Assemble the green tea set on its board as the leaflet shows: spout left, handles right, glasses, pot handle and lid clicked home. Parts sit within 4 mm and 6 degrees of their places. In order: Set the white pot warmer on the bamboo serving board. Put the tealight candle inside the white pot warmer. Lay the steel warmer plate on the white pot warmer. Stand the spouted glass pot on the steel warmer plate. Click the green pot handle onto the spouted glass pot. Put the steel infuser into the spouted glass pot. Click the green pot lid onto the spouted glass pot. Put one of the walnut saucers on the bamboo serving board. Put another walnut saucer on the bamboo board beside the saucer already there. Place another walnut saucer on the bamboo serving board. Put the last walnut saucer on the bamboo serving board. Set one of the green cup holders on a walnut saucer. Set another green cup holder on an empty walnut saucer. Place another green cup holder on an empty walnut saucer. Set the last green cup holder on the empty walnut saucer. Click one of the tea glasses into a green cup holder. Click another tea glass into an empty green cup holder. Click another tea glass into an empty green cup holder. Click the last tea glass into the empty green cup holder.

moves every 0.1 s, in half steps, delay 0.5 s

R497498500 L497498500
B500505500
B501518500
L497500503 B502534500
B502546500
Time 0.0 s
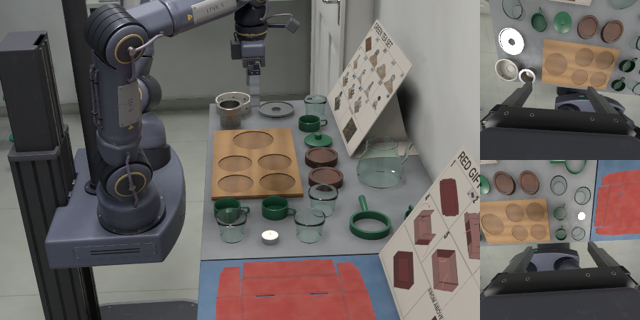C529 R503648584500600500505500400110e441597537 L506652672500600500505500400110e430597690

B502553500
B502551501
B502545501
R498500499 B502529500
B501514500
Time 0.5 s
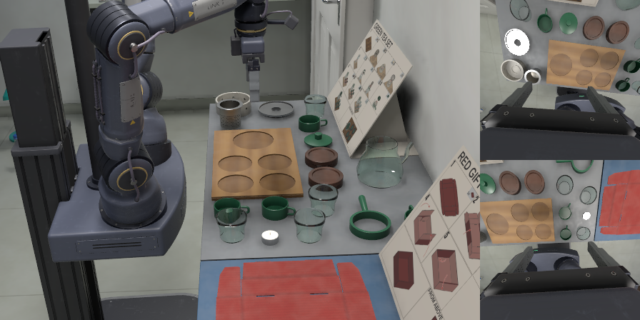C529 R503648597500600500505500400110e441597550 L506652684500600500505500400110e430597703

hold
hold
hold
hold
hold
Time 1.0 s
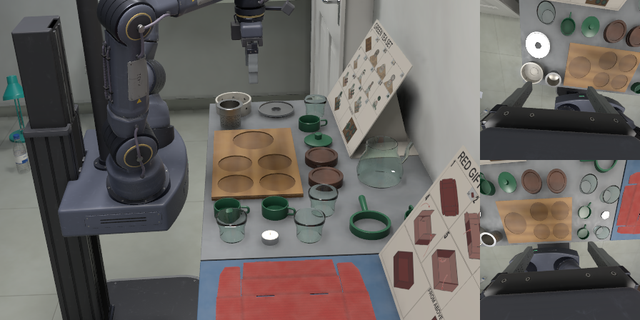C529 R503648617500600500505500400110e441597569 L506652705500600500505500400110e430597722

hold
hold
R501518480500500500460 L491518516500488500460
R503540457500500500460 L481540537500476500460
R505564433500500500460 L472566560500462500460
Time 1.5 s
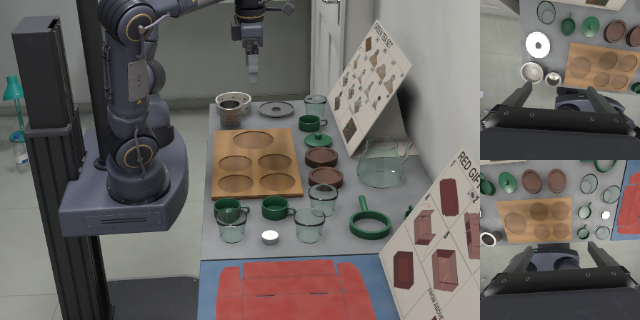C529 R503648616500600500505500400110e441597569 L506652704500600500505500400110e430597721

R507578416 L467582572500452500500
R509588404500500500460 L466598573500450500460
R509586407498500499467 L470604562501458498460
R509588407 L478612547501468498460
R509588407 L484618534500478500466
R510588406 L491612516
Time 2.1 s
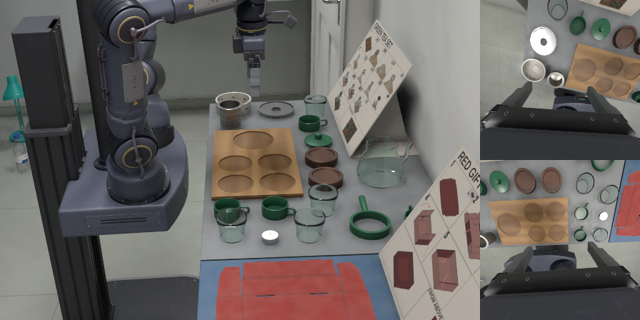C529 R504658606500600500506500400100e436597566 L502663713500600500526500403100e424597723

R510588406 L496598505
R507590406 L497570500501500498500
R506590410 L497544500
R506584426 L497522500
R506576444 L498510499
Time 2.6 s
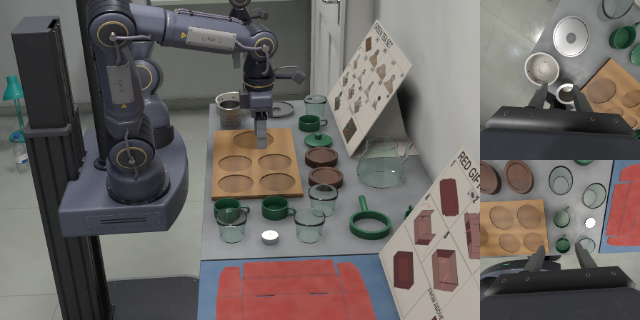C529 R507682581500600500506500400060e436597565 L496692726499600500554500416036e428598723

R503560466 L498504499
R502540483 L497502500
R500522494
R498510499
R499504502501502498500
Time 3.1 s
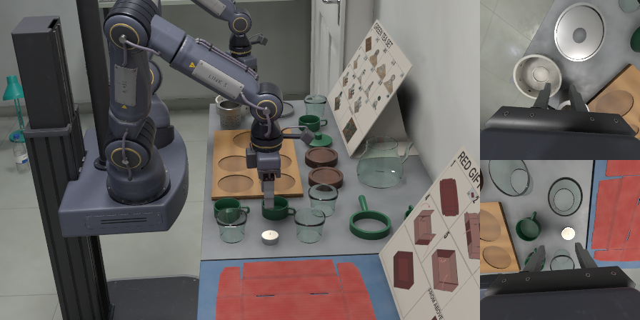C529 R510705559500600500506500400060e449600563 L496707726500600500554500416036e435598723

hold
R497500500500500500500
hold
hold
hold
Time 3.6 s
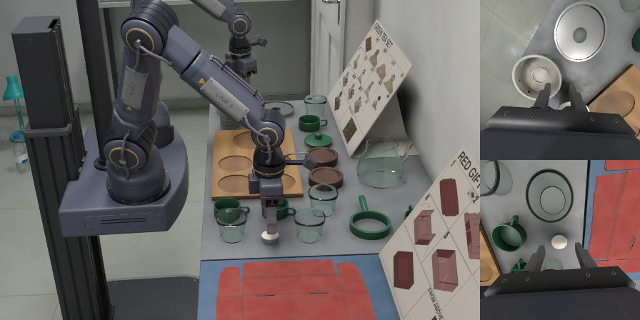C529 R510714555500600500505500400060e453602562 L496707726500600500554500416036e436598723

hold
hold
hold
R497498500 L497498500
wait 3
L500518500
L500538500
L500552500
L500550500
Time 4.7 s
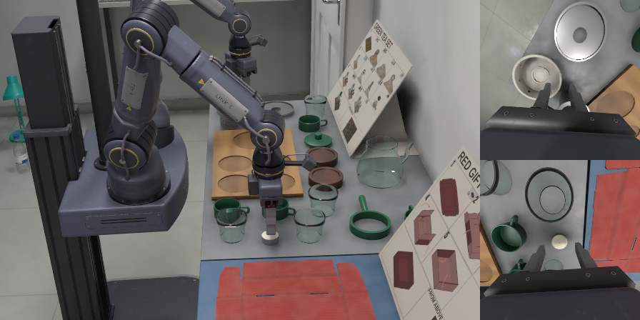C529 R510714555500600500505500400060e453602562 L496707726500600500554500416036e435598723

L499544502
L499534502
L497518500
hold
hold
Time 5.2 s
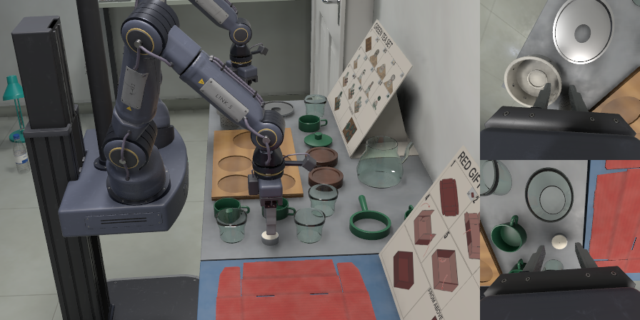C529 R510714555500600500505500400060e453602562 L496717726500600500554500416036e443600724

L500498500500500500464
L500498500
hold
hold
hold
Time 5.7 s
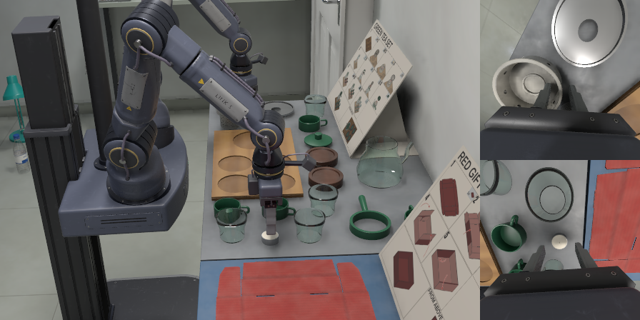C529 R510714555500600500505500400060e453602562 L496722726500600500554500416036e447601725

hold
hold
hold
hold
hold
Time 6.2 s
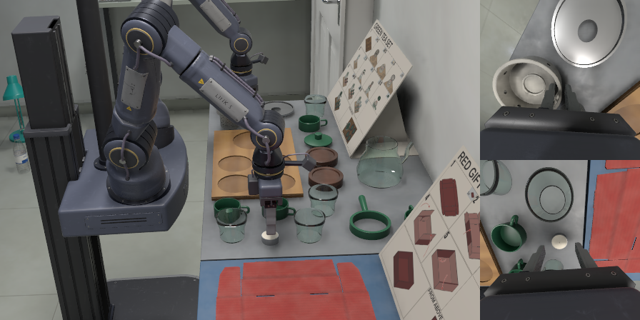C529 R510714555500600500505500400060e453602562 L496722726500600500554500416012e447601725

L497474500
L497444500
L500410500
L502394491
L507408464
L512438434
R500498500 L522470405
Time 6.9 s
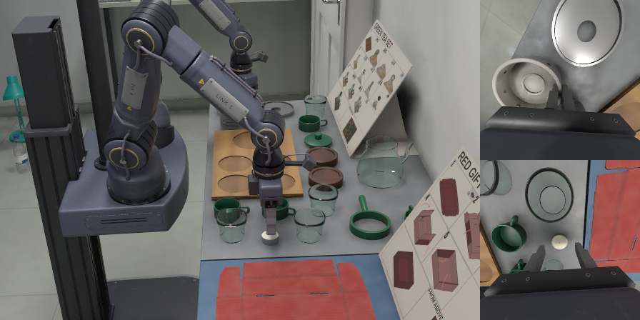C529 R510714555500600500505500400060e453602562 L496716726500600500554500416007e443600724

L527488386
L528496379
L528496376
L525496376
L525496379
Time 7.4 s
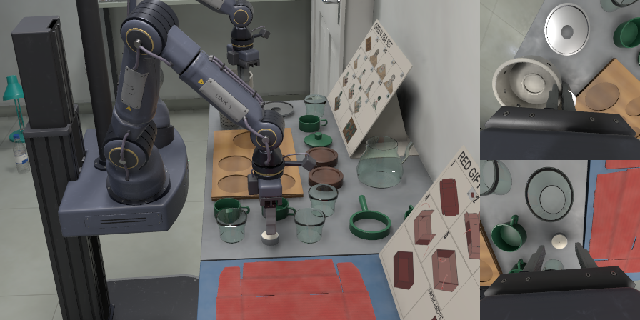C529 R510714555500600500505500400060e453602562 L499697714500600500554500416007e433598722

L526500382
L522512398
L513536430
L506556466
L502552489
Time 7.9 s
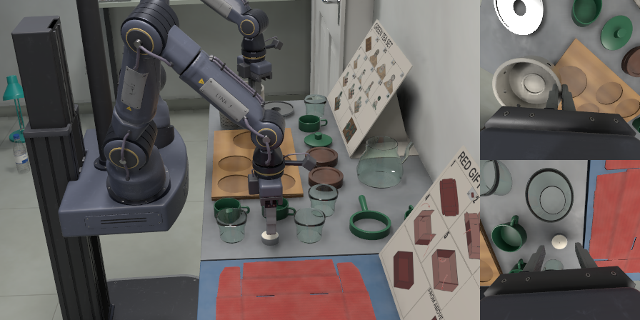C529 R510714555500600500505500400060e453602562 L506697684500600500554500416007e445598717

L500536500
L499518504
L497510503
L499504502
hold
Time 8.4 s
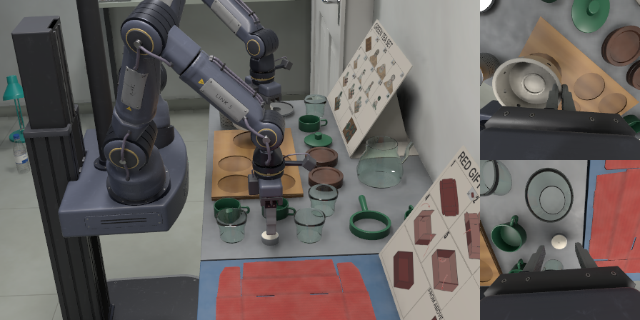C529 R510714555500600500505500400060e453602562 L511707665500600500554500416007e462602705

hold
hold
hold
L497498500
L497498500502500501500
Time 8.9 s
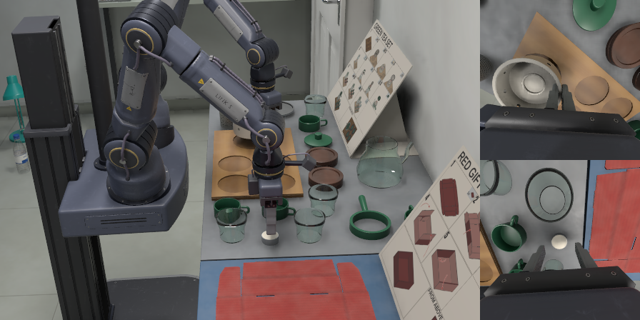C529 R510714555500600500505500400060e453602562 L511710665500600500554500416007e463602704

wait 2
R497520503 L496516502
R499540504 L495534503
R500546503 L495536503
R499536502 L495526503501498498500
R497520500 L497516503
L497512503
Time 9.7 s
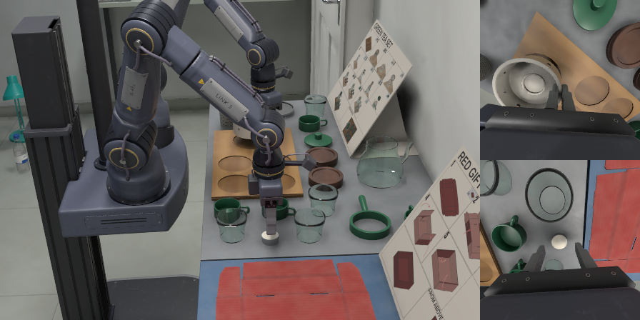C529 R510715555500600500505500400060e454602562 L511712665500600500554500416007e464603703

L499508502
hold
hold
hold
hold
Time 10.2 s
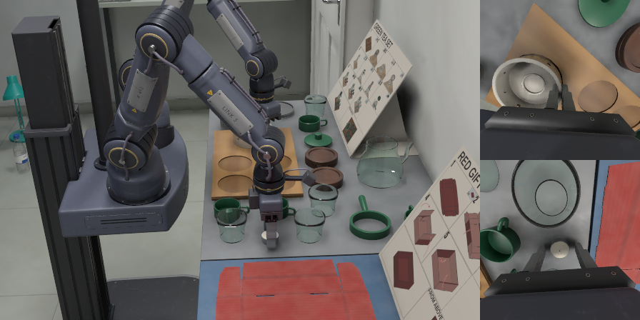C529 R510723555500600500505500400060e460604561 L510718665500600501555501417007e467604702

hold
R497498503
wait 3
L499498502
L499494502
L499498502
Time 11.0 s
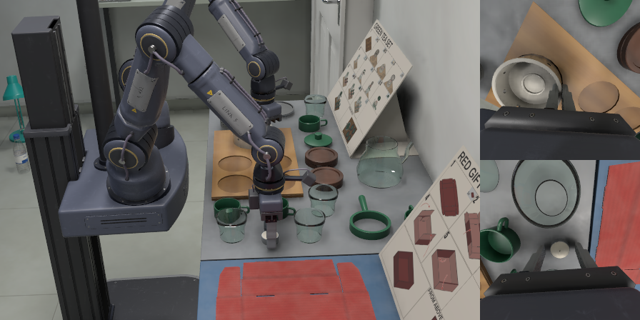C529 R510723556500600500505500400060e460604561 L510719665499600501555502416007e469605701

L499504502
L499506502
R499498502
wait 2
L500498503
L502494501
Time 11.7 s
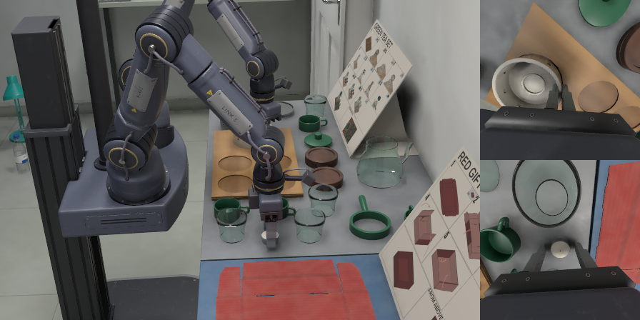C529 R510723556500600500505500400060e460604561 L510719665499600501555501416007e468605701

L502498501
L500504500
L499504502
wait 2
L499498502
hold
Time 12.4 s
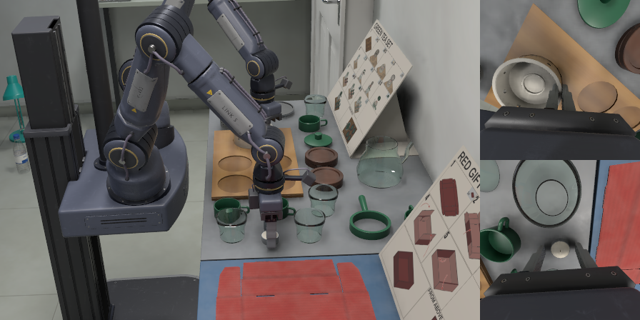C529 R510723556500600500505500400060e460604561 L511719665501600500555500416007e468605701

hold
hold
R499498502500500500471 L497498500500500500514
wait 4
L499500502
hold
R499498502500500500494
hold
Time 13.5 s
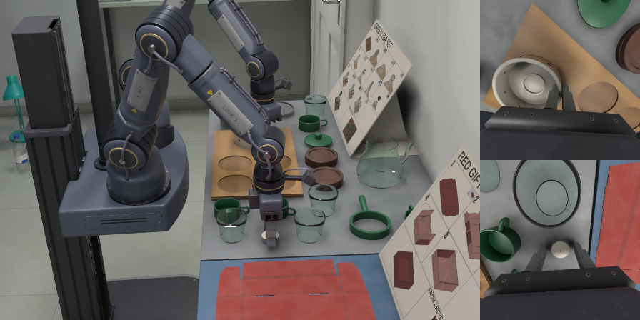C529 R510723556500600500505500400049e460604561 L511719665500600500555500416015e468605701

hold
R498474506 L499476502
R497448519 L497450503
R494434556 L499426510500502500500
R492442591 L503424524500506500539
R493458615 L511446557500512500500
R492480623 L519478588500518500500
R492490628 L522500609499522502500
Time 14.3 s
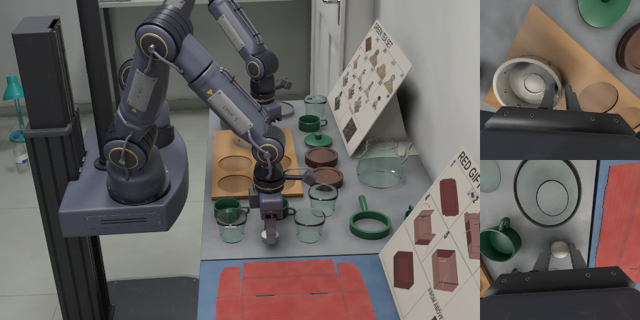C529 R510720557500600500505500400036e456602562 L511716665500600500555500416021e465603703

R492492631 L524508619500526500500
R491492630 L523510620500526500500
R491492630 L526510623501526498500
R491490627 L524510619501526498500
R491490627 L522512615500524500500
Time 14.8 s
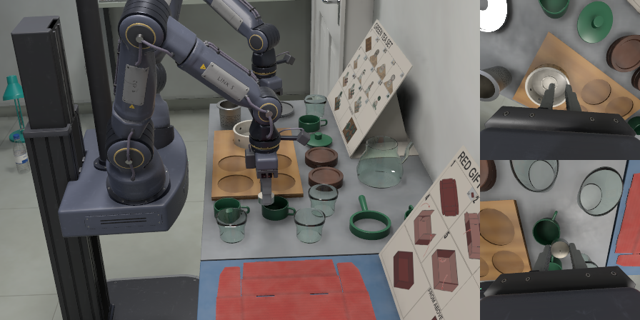C529 R509709583500600500505500400036e452599568 L514703679500600500546500411028e457601713

R492492628 L520522596502520501500
R492492628 L514532573503516500500
R492492628 L507532541501510498500
R492492625 L501526514
R491492627 L499518502
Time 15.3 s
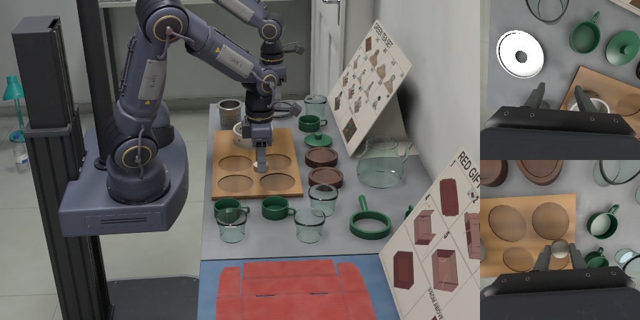C529 R507707617500600499505499400036e461599580 L520706711501600500524499403060e456604723

R490492624 L498510499
R491492611
R493496594 L498500499
R496502563
R497508537
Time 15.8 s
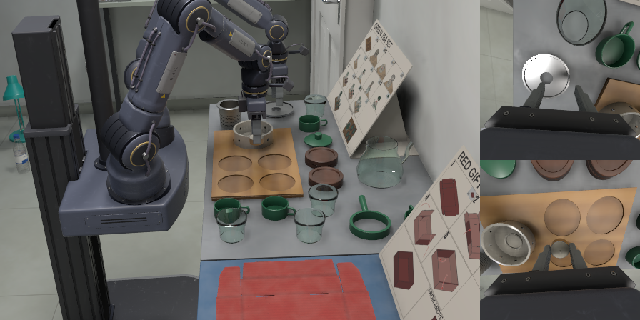C529 R505705651500600499505499400036e470602600 L523714725500600500514500401060e461608726

R498510514501500498500 L498498496
R499508504
R498504499
R498502499
hold
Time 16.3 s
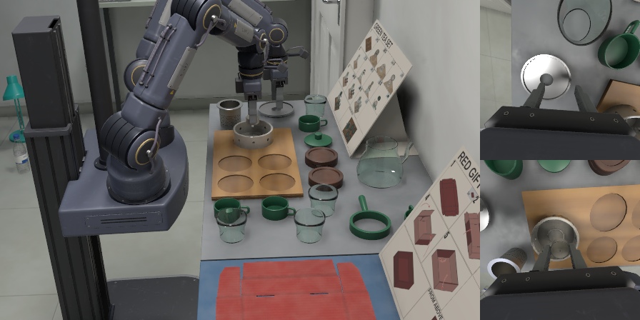C529 R503705676500600500505500400036e473607616 L523715725500600500514500401060e461608726

hold
hold
hold
hold
hold
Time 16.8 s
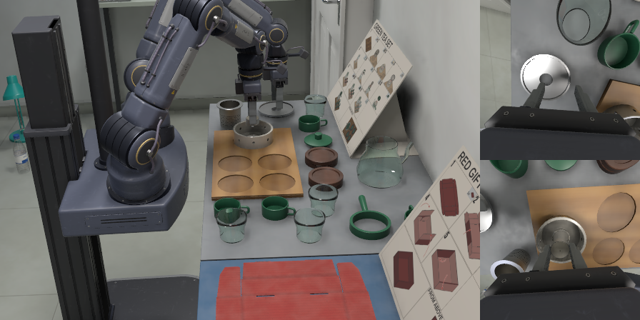C529 R503706677500600500505500400036e473608617 L523715725500600500514500401060e461608726

hold
R497500495 L500498497
hold
R498498496 L498496496
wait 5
R500518497 L501520498
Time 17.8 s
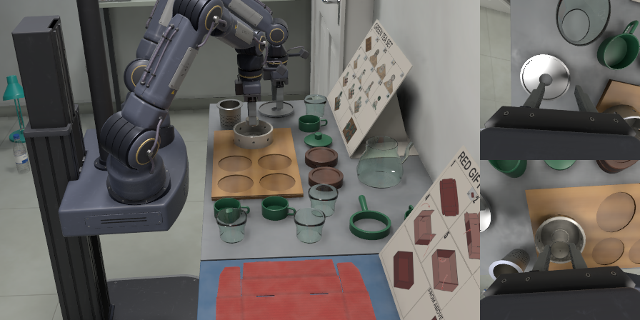C529 R503707677500600500505500400036e473608616 L523715724500600500514500401060e461608726

R501536496 L503538500502500501500
R501546496 L503544500
R500544497 L500536497
R498534499 L497520497
R498522499
R498514499
R497512497
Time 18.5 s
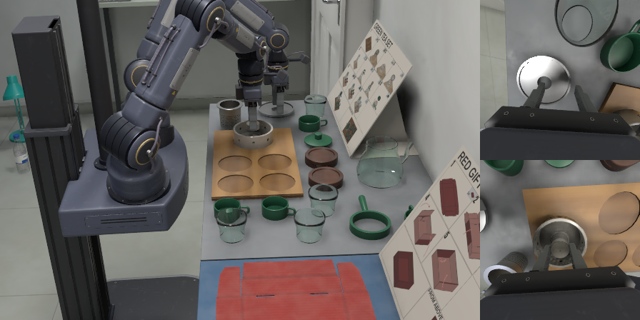C529 R503713677500600500505500400036e475610618 L524721724500600500514500401060e465610726

hold
hold
R498502499502500501510 L498498499500500500477
hold
hold
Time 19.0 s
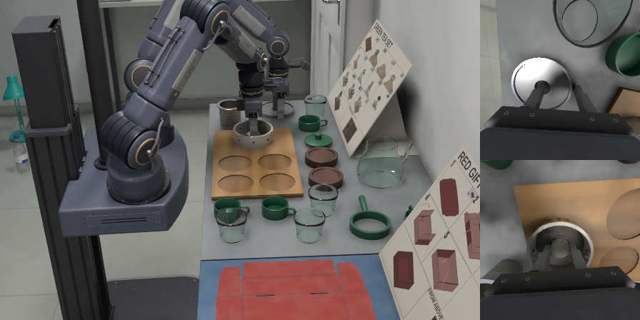C529 R503719677500600500505500400036e477612621 L524724724500600500514500401060e467611727

hold
hold
hold
L498498499500500500492
hold
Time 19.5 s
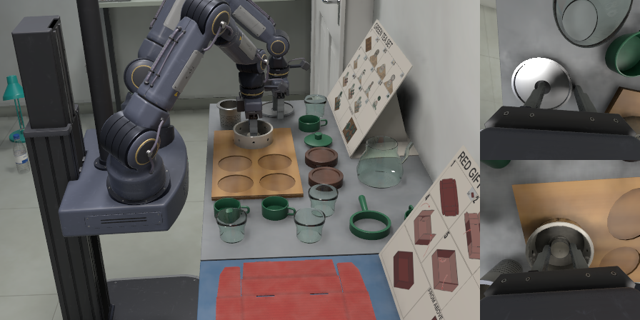C529 R503720677500600500505500400046e477612621 L524724724500600500514500401045e467611727

hold
R498468499
R500436497
R501404496
R508394491498500499540
R535412472500500497540
R567444450500500494540 L497494497
R594470431501500493540 L497472495
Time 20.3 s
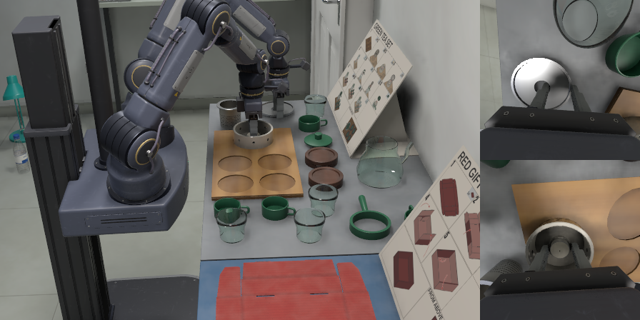C529 R503716677500600501505501400046e475610618 L524724724500600500514500401044e467611727

R607482423499500492538 L496446489
R610488418499500492500e534516461 L489420467
R609488420499500492500 L479412439
R610488418501500490500 L467428410
R611488421501500490500 L461454392
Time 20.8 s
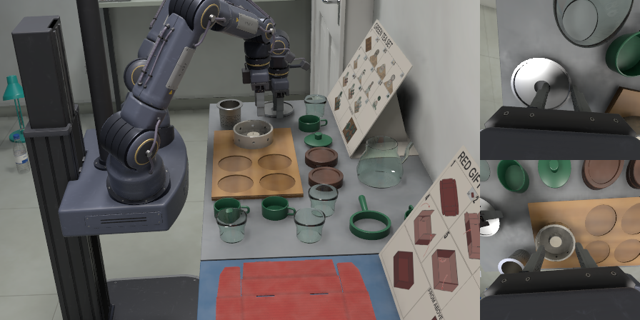C529 R513695670503600501505500400075e473605608 L524723724499600500514500401044e466611726

R609488423499500492500 L459476385
R611488421499500492500 L456482380
R611488421501500490500 L456484380
R607488423501500490500 L458484384
R600488428501500490500 L461488395
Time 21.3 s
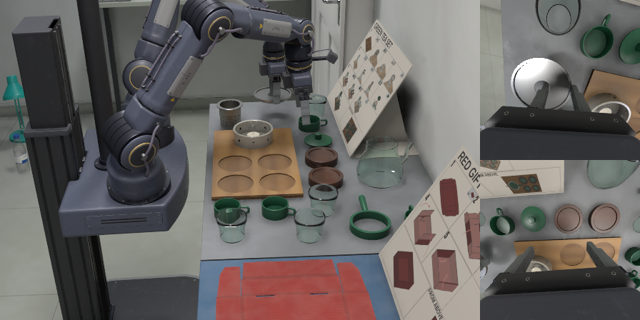C529 R540692651509600501506500400106e480609600 L520706713500600500514500401044e455604722

R586492437501500493500 L467492416
R563498454500500494500 L476500442
R535508475 L486508467
R516508490500502497500 L492510485
R505508497 L497506495
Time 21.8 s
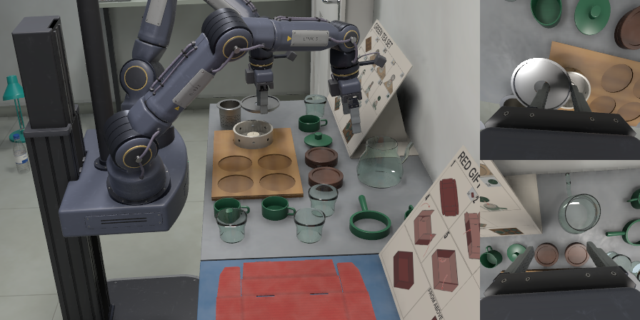C529 R572689629517599501506500400106e493620595 L508701679500600501514501401044e453600713

R500504500 L498502499
L500502500
R497500500
hold
hold
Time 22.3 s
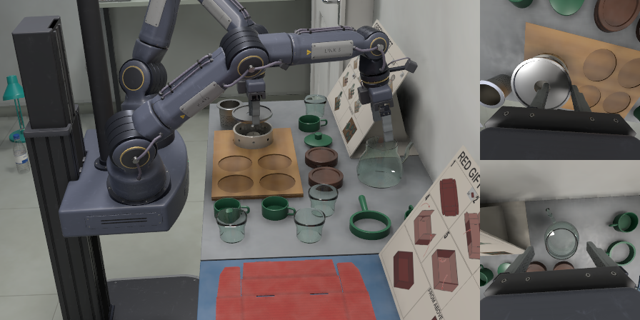C529 R585690620520598502505500400106e498627595 L504702668499600500514500401044e455600710

hold
hold
hold
L497498500
R497498500
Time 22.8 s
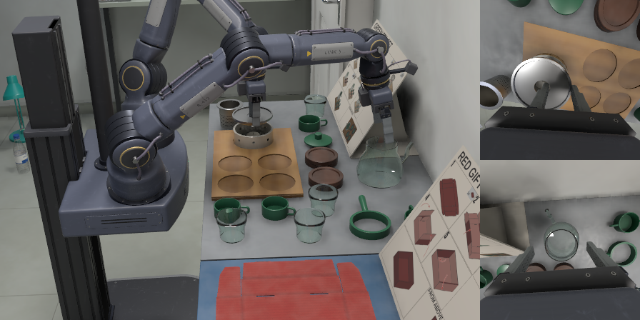C529 R585691620520598501505500400106e498627594 L504703668500600500514500401044e455600710

L497498503
hold
hold
L498498499
R497498500
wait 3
R497514497 L498520499
R498532496498498499500 L498538499
R498544496 L500538500e527510497
R497544497 L497528500500502497500e521508500
R497536497 L497520500
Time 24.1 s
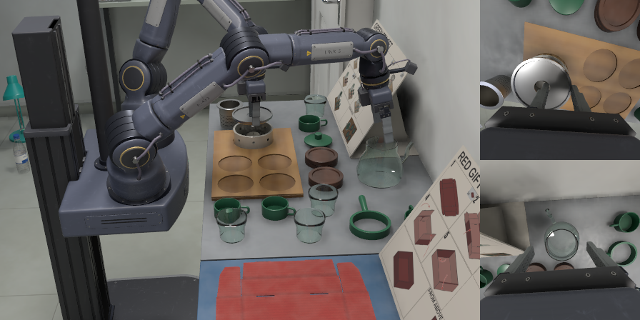C529 R585690621520598501505500400106e498627595 L504703668500600500514500401044e455600710

R498526499 L497514500500500500500
R497514500
hold
R497498500 L498498499
hold
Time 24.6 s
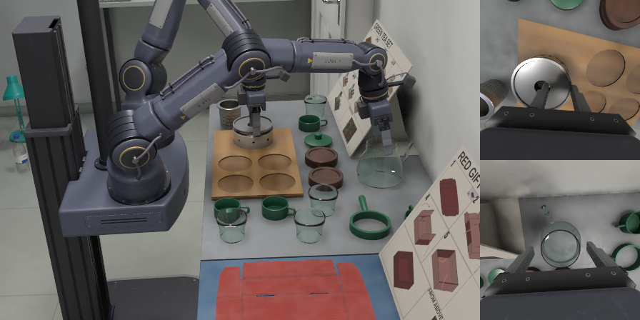C529 R585700620521598501506500400106e499628594 L504711668501600500513500401044e460601709

R497498500500500500466 L497500500500500500511
hold
hold
L500498500
hold
hold
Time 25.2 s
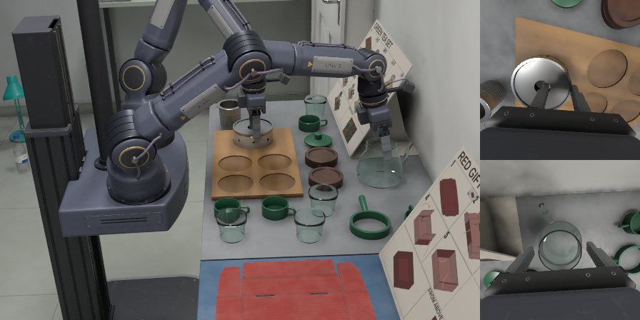C529 R585703620521598501506500400106e500629594 L505712668500600500514500401044e461602708

hold
hold
R499500502500500500492
hold
hold
